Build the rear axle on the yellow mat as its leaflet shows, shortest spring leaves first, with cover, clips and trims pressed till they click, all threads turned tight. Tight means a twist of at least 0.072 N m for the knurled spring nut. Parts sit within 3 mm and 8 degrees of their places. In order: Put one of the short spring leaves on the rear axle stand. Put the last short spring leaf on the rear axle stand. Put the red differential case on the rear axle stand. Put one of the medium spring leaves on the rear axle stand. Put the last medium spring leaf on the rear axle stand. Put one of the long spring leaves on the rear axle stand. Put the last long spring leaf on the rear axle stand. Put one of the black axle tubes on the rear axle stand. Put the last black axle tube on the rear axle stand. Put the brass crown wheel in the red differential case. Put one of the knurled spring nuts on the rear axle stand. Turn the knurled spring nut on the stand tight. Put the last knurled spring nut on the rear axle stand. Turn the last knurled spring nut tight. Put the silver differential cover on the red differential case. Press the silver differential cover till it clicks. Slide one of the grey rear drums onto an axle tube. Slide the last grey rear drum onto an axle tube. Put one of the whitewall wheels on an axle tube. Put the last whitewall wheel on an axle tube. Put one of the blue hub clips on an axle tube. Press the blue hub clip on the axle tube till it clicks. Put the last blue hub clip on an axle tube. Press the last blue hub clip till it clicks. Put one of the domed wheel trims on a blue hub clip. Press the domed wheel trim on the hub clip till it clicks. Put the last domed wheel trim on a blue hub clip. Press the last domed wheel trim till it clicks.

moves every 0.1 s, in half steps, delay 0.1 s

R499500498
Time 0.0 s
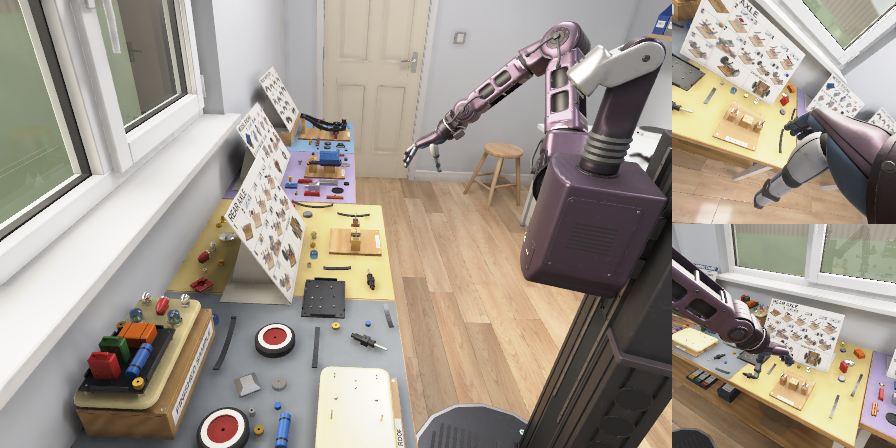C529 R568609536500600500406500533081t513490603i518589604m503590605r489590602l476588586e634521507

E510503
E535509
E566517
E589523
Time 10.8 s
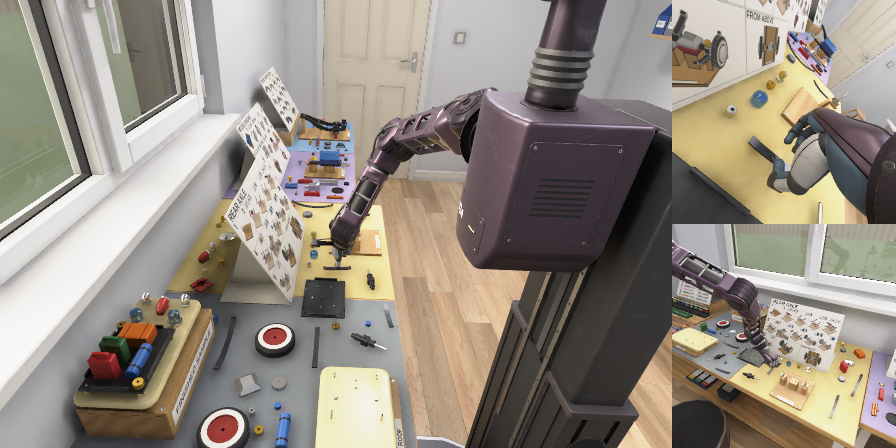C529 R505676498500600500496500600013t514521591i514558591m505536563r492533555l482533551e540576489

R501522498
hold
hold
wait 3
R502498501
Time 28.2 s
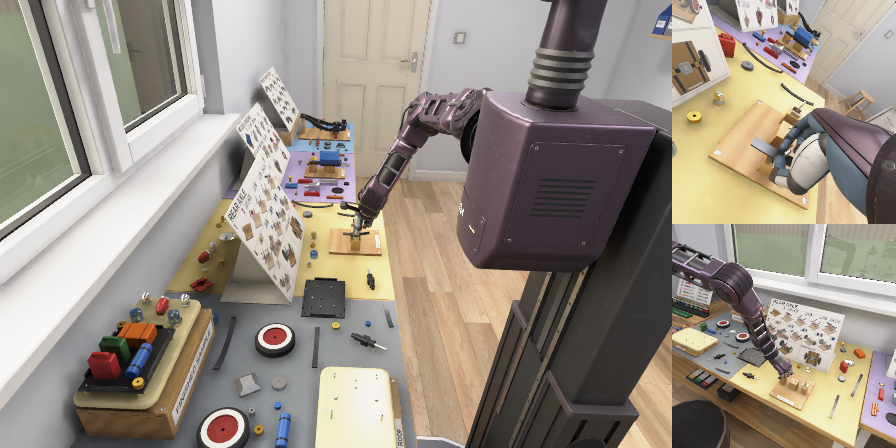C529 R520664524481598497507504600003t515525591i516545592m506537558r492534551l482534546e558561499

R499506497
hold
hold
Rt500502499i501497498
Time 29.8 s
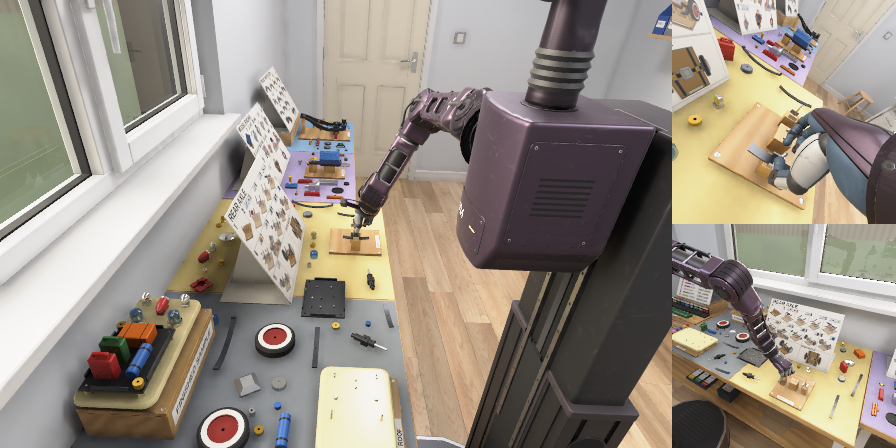C529 R520658524481598497507504600010t515524590i515555591m506536562r492533555l482533550e561556500

R519458497
R517472496
R510486498
hold
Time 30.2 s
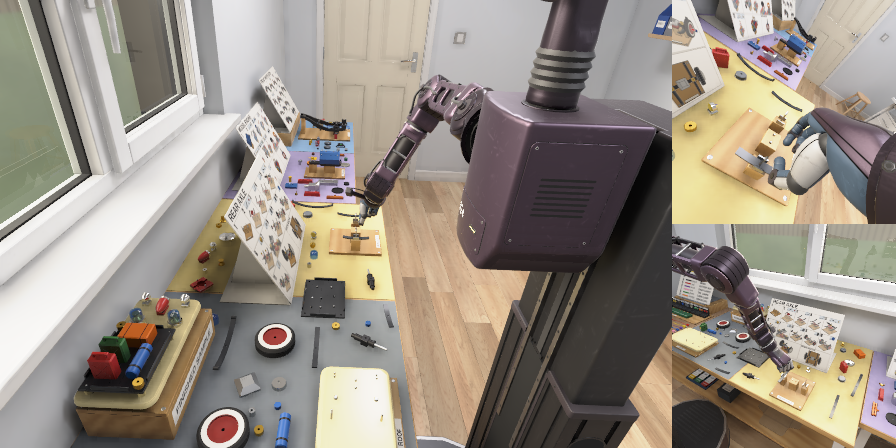C529 R523652523481598498507504600010t515524590i515555591m506537562r492533555l482533550e564550501

hold
R498498495500498500500t500499500i500502500
R497488477503486499500t500497500i500503500
R497480457505470498500
R498476436510454498500
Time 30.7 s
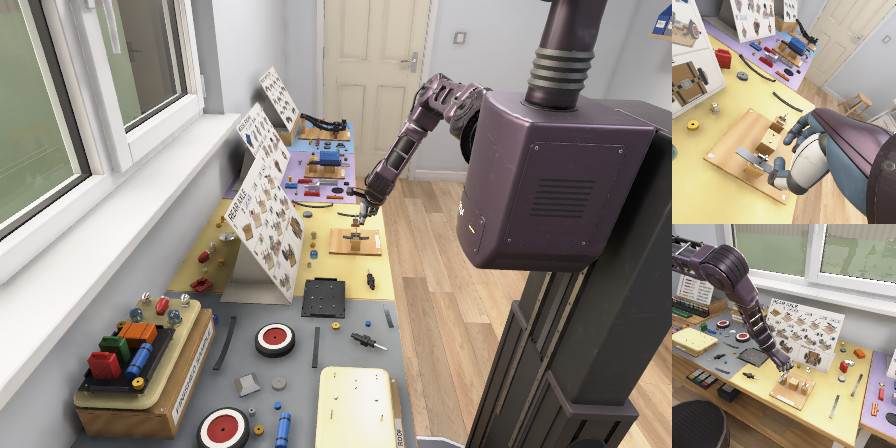C529 R523650521481598497500503600012t515522590i515557591m506537562r492533555l482533550e566548501

R498476416511442496500
R500480406511434494500
R502488400511430494500
R505498395510430493500
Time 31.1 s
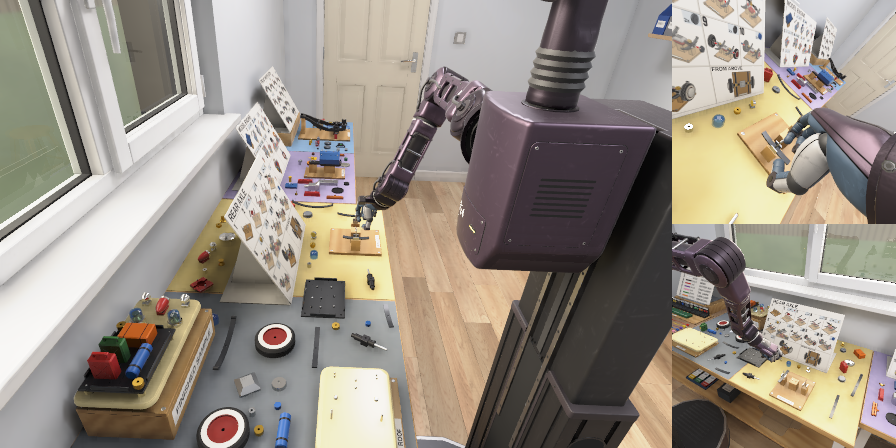C529 R523646503486599498458496590014t515521590i515558591m506537562r492533555l482533550e568546501

R506506393508430492500
R511518391508428492500
R517528392506428492500
R524540390503430493500
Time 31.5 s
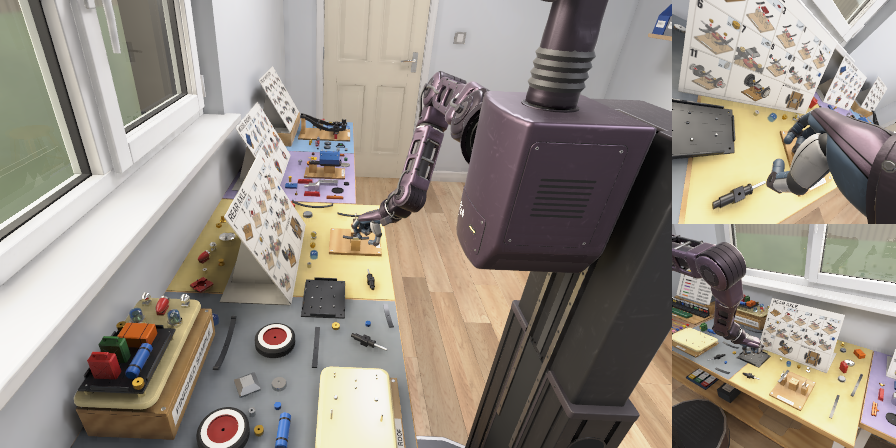C529 R525648481492600499418494556014t515521590i515558591m506537562r492533555l482533550e566551501

R533550395503432493500e475556491
R540558404503436493500
R543560418502444495500
R540552439500458496500
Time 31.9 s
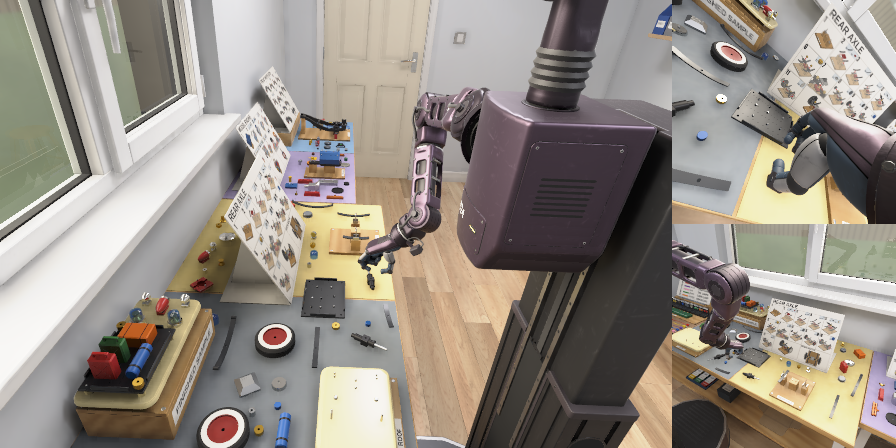C529 R533659460498600500401498511014t515521590i515558591m506537562r492533555l482533550e561565498

R529538458500472496500
R516520479499486497500
hold
hold
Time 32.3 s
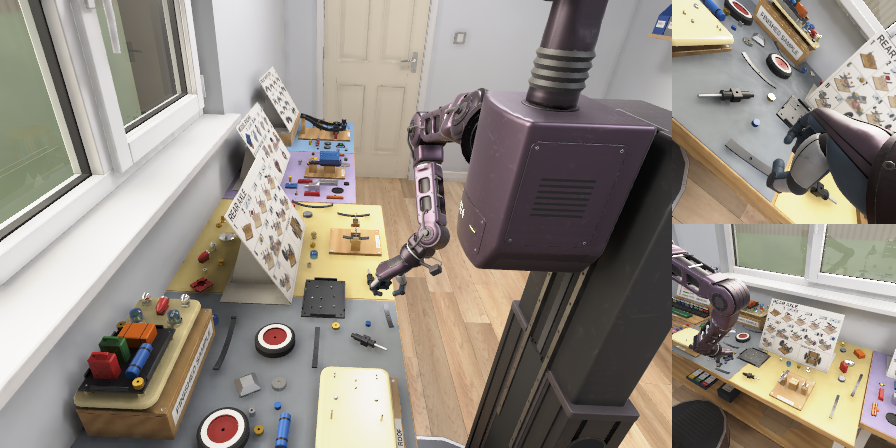C529 R538666452500600500400500493014t515521590i515558591m506537562r492533555l482533550e560570497

hold
hold
R502520486
R505540474503500499500
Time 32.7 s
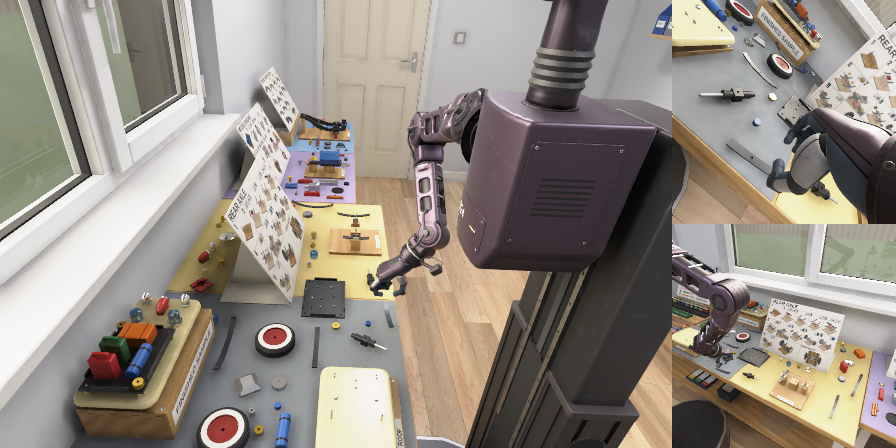C529 R538667451500600499400500493014t515521590i515558591m506537562r492533555l482533550e559571496

R504548471
R503544479
R500540489500502500500
R499534497
